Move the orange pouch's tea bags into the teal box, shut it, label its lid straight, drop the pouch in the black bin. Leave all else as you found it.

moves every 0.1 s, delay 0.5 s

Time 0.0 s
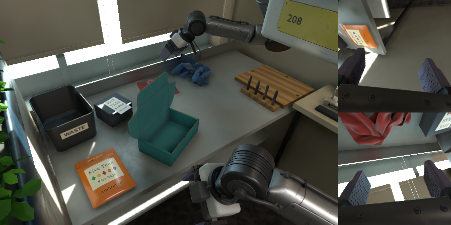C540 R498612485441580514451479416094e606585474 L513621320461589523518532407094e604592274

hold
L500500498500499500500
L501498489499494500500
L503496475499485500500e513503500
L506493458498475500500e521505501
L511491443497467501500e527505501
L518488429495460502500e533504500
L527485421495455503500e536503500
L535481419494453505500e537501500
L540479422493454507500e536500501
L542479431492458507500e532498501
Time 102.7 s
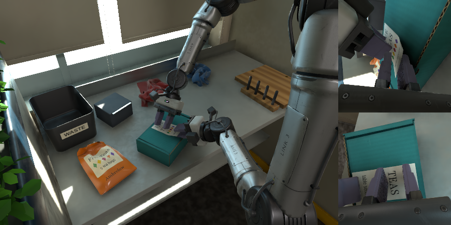C540 R492650413468578447415501553028e546551472 L507650407423543547537590478014e552608307

L513473481
L509468477
R503497498 L501471474e494485472
R507489496 L494479473e489484472
R512487492 L488484473e487483473
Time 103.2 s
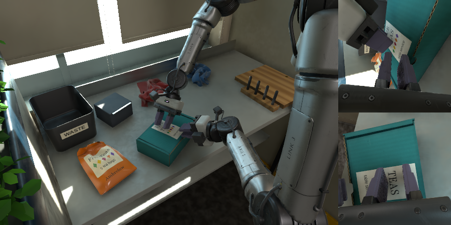C540 R492650413468578447415501553028e546551472 L513645403423543547537590478014e555607303

R517493490 L486487474e487482475
R517501489500499500500 L491492482e491487483
R513507492 L496497492
R507512497
R503514500
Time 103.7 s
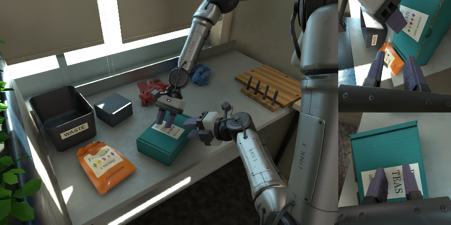C540 R494647411468578447415501553028e545549473 L514632391423543547537590477035e554600290

R500510500
R500504500
R501495501
R502483503 L501500500
R504476509
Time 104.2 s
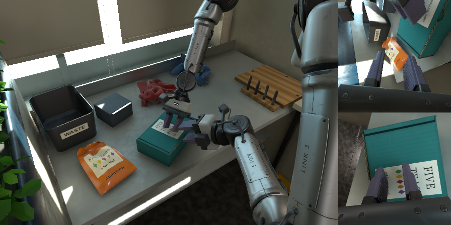C540 R500650408468578447415500552028e544548472 L511629385423543547537590477035e550595282

R507475516499500501500
R512478524498500501500
R516481532497500502500
R517483537496500502500
R517483537496500502500
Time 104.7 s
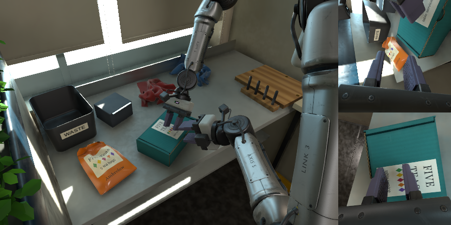C540 R501646408468578447415500552028e544546473 L511629384423543547537590477035e550595282

R512488525
hold
hold
R500501499
hold
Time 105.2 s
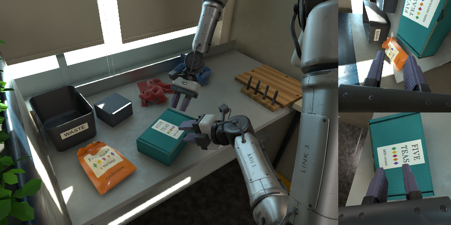C540 R508635424465575444415500552028e552538490 L511629385423543547537590477035e550595282

hold
R508496511499500501528 L482506492499502498500
R516492521 L464512484497505496500
R519489527498500501500 L455514481496507496500
R518489526 L456513481496507495500
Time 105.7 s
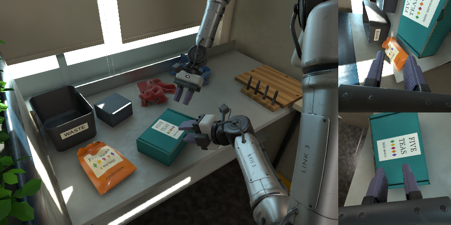C540 R510633428465574443415500552028e558537497 L511629385423543547537590477035e550595282

R520490527498500501500 L458515481496506495500
R520489526 L459516481496506495500
R520489526498500501500 L463519483496506495500
R518490524e536500520 L467523485497505496500
R513495516e523500512 L473529488497504497500
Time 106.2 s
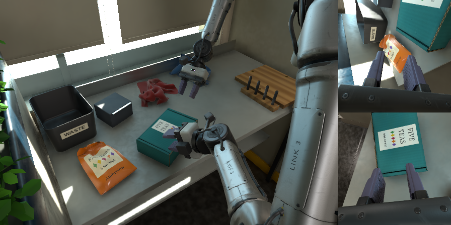C540 R516630437464572441415500552043e566535505 L497634378429549550539587471035e540589278

L477532489497503497500
L478533489498503497500
L479531489498503497500
L489521493
L496507498
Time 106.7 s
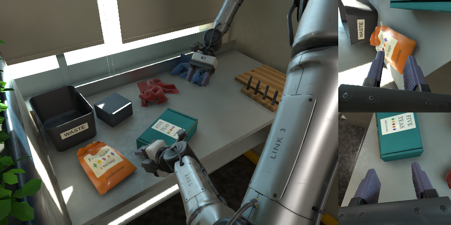C540 R526624450463570440415500553056e583533517 L477644369438557554543582462035e524579274

hold
hold
L494505505503500504507
L488510510507499507500
L489512511507499506500
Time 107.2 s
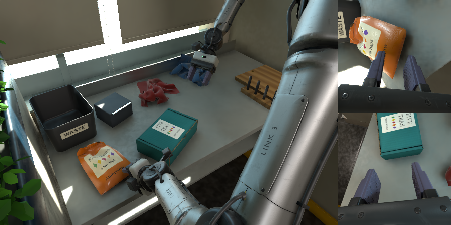C540 R527624450463570439415500552056e585533518 L468658365443562555544579457035e521582279

L490508510504499505500
L488504508502500503500
L490502508502500502500
L494500506
hold
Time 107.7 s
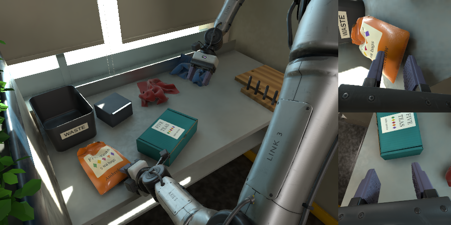C540 R527624450463570439415500552056e585533518 L465661368439555558540584462035e526588282

hold
L500500499500500500460
L500500500500500500460
L500500500500500500460
hold
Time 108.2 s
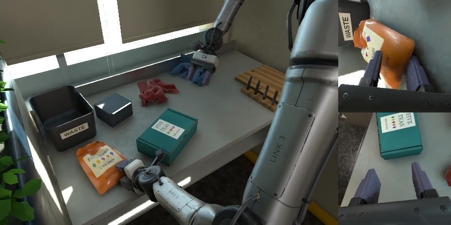C540 R527624451463570439415500552056e585533518 L461662372437550560536587466042e531595289

hold
L500500500500500500465
hold
hold
hold
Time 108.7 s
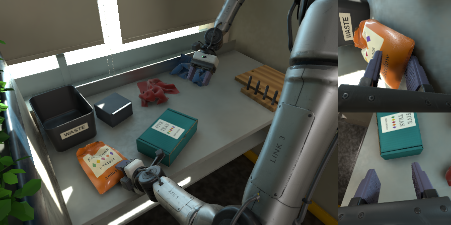C540 R527624450463570439415500552056e585533518 L461662371437550560536587466040e531595289

hold
hold
hold
L500482500501500501500
L500463500502500502500e485479479
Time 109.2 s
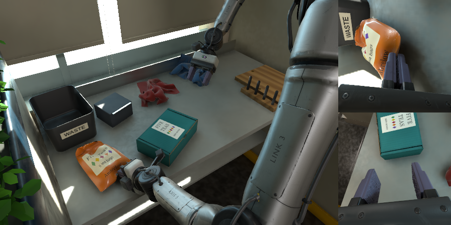C540 R527624450463570439415500552056e585533518 L461662371437550560536587466002e531595289

L498454500503500503500e482475476
L496453501503500504500
L494453504503502503500
L491451506503503503500
L487449507503503503500
L487448508503503502500
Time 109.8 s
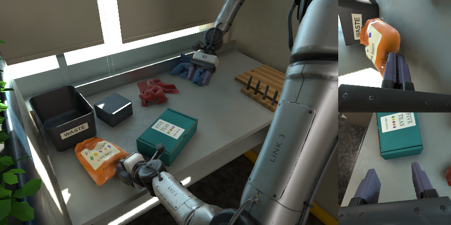C540 R527624450463570439415500552056e585533518 L461652371436548560535588467002e528591285

L486449509503504502500
L486452508502503502500
L492470505501502502500
L497489502501501501500
hold
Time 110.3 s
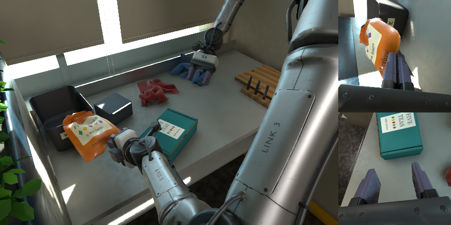C540 R527624450463570439415500552056e585533518 L456627374436541565529591471002e517577276

hold
hold
L500500499
hold
hold
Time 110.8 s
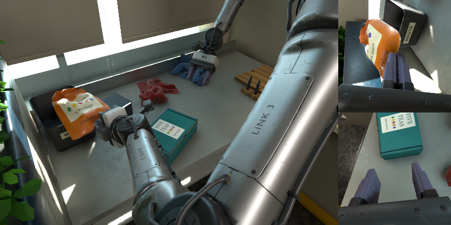C540 R527624450463570439415500552056e585533518 L452611376437538568526593472002e508565273

L486501515498501498500e486502514
L472502530495502496500e471502529
L464500539494502495500
L465501538493502495500
L466502536493503495500
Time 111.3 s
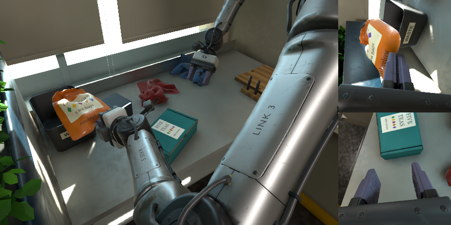C540 R527624450463570439415500552056e585533518 L452611376437538568526593472002e509565273

L465502536493503494500
L466503536494502494500
L469507534494502494500
L475515529492502494500
L479521524490501493500
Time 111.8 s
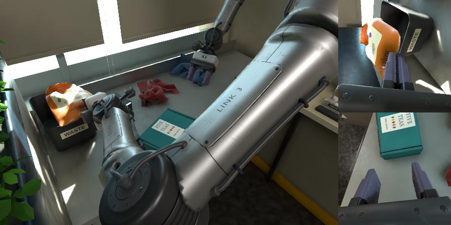C540 R527624450463570439415500552056e585533518 L437612392443548566531588463002e495565287

L484527520490500492500
L486531518490500492500
L488533517489501492500
L488531517490501493500
L492520511493500495500
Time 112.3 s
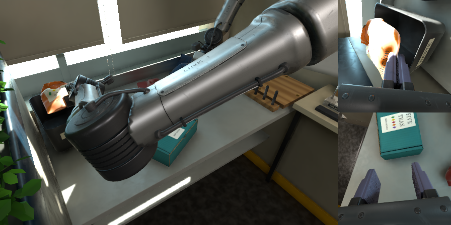C540 R527624450463570439415500552056e585533518 L421617409452562562538578451002e479559310

L498508504
hold
L500500499
hold
hold
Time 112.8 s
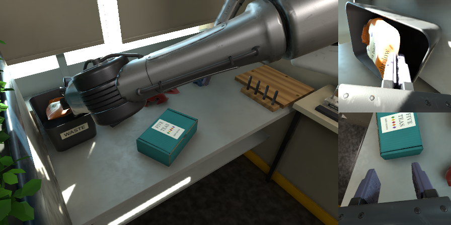C540 R527624450463570439415500552056e585533518 L413633419462578550547563438002e473557336

hold
hold
L500500500500500500522
hold
hold
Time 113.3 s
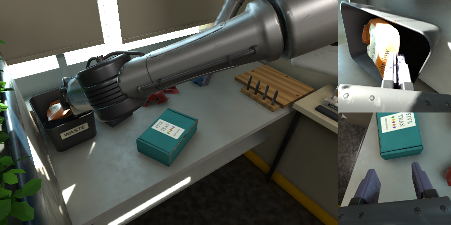C540 R527624450463570439415500552056e585533518 L413633419462579548548561437002e474557339

hold
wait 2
L501499499
L506488492
L514475483500500500533
L523472475501498500500
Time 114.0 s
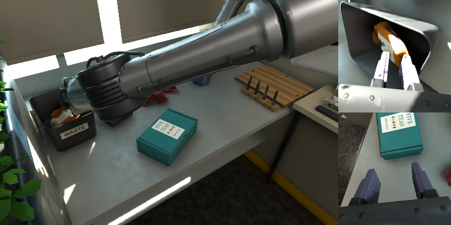C540 R527624450463570439415500552056e585533518 L413633419462579548548561437024e474557339

L532477471502496501500
L539482470502495502500
L541484470503495502500
L542485469503494502500
L542485468503494502500
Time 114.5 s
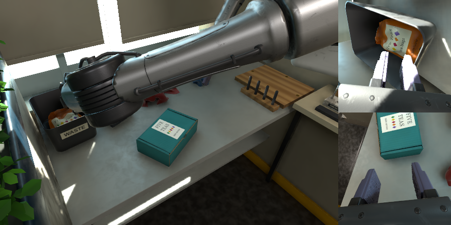C540 R527624450463570439415500552056e585533518 L417627414462579548548561438024e473554332

L543485469503494503500
L541485470503494503500
L529490479502496501500
L512496491
hold
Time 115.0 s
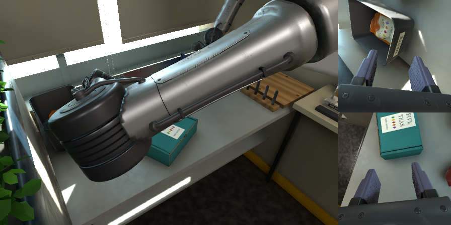C540 R527624450463570439415500552056e585533518 L438617398454575547552566445057e478552305

hold
hold
hold
hold
hold
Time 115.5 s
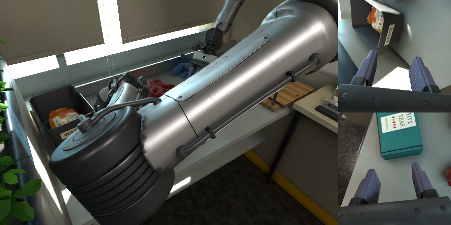C540 R527624450463570439415500552056e585533518 L452612388449572547553569451057e484550290

hold
hold
hold
hold
hold
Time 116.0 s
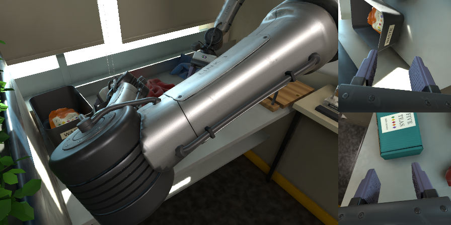C540 R527624450463570439415500552056e585533518 L452612388449572547553569451057e484550290

hold
hold
hold
hold
hold
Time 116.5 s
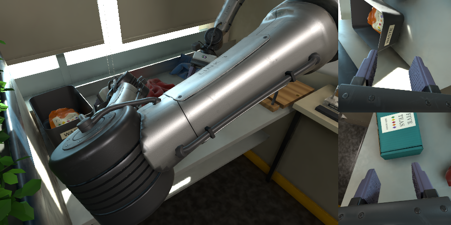C540 R527624450463570439415500552056e585533518 L452612388449572547553569451057e484550290

done
